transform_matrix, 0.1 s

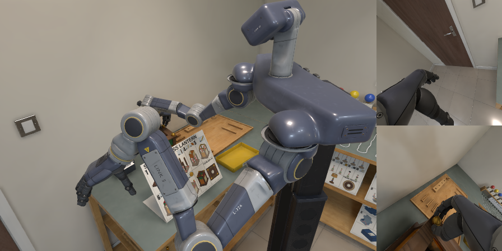R 451 -652 212, 0 0 -100, -59 -81 0, 20, tips 16 27 125, 24 62 125, 6 62 125, -10 43 56, -22 42 51. L 535 210 504, 0 0 -100, -100 0 0, 96, tips 15 12 123, 21 -106 124, 4 -106 125, -13 -107 122, -28 -104 102. Base. Camera 338 689 963, -3 -87 -49, -100 6 -4
right matrix: 0.807 -0.591 -0.002 0.451 -0.591 -0.807 -0.001 -0.652 -0.001 0.002 -1.000 0.212; gripper: 0.020; thumb: 0.016 0.027 0.125; index: 0.024 0.062 0.125; middle: 0.006 0.062 0.125; ring: -0.010 0.043 0.056; little: -0.022 0.042 0.051
left matrix: 0.000 -1.000 -0.002 0.535 -1.000 0.000 0.001 0.210 -0.001 0.002 -1.000 0.504; gripper: 0.096; thumb: 0.015 0.012 0.123; index: 0.021 -0.106 0.124; middle: 0.004 -0.106 0.125; ring: -0.013 -0.107 0.122; little: -0.028 -0.104 0.102
base: 0.000 0.000 0.000

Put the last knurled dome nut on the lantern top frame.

right matrix: 0.885 -0.465 -0.003 0.451 -0.465 -0.885 -0.001 -0.651 -0.002 0.002 -1.000 0.211; gripper: 0.025; thumb: 0.016 0.024 0.125; index: 0.024 0.066 0.125; middle: 0.006 0.066 0.125; little: -0.021 0.041 0.051
